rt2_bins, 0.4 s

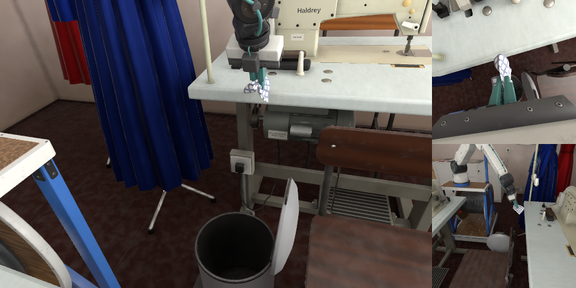R 650 597 813, -1 39 -92, 100 -5 -3, 4. Camera 792 -33 1085, -33 76 -56, 94 33 -9

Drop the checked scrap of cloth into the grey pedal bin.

0 106 78 69 97 134 127 255
